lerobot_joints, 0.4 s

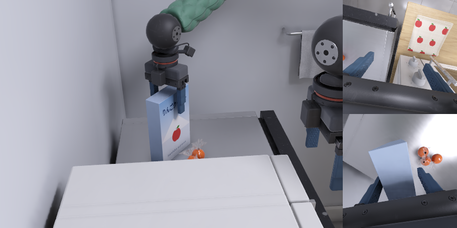R joints 81 28 -95 78 84 -78 -1, 908 -101 159, 0 0 -100, -79 61 0, 75. L joints 52 60 -55 122 75 -100 55, 644 313 256, 0 0 -100, 0 100 0, 110. Torso joints 886. Camera 901 859 678, 0 -87 -50, -100 3 -5
{"right_j1.pos": 81.1, "right_j2.pos": 27.8, "right_j3.pos": -95.4, "right_j4.pos": 78.0, "right_j5.pos": 83.8, "right_j6.pos": -78.4, "right_j7.pos": -1.1, "right_grip.pos": 69, "left_j1.pos": 52.3, "left_j2.pos": 59.8, "left_j3.pos": -55.0, "left_j4.pos": 121.8, "left_j5.pos": 74.9, "left_j6.pos": -100.2, "left_j7.pos": 54.9, "left_grip.pos": 100, "t1.pos": 886.1}

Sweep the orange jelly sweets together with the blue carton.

{"right_j1.pos": 83.5, "right_j2.pos": 28.4, "right_j3.pos": -95.2, "right_j4.pos": 79.5, "right_j5.pos": 85.5, "right_j6.pos": -80.2, "right_j7.pos": -0.6, "right_grip.pos": 100, "left_j1.pos": 52.2, "left_j2.pos": 59.8, "left_j3.pos": -55.0, "left_j4.pos": 121.9, "left_j5.pos": 74.8, "left_j6.pos": -100.1, "left_j7.pos": 54.9, "left_grip.pos": 100, "t1.pos": 887.8}
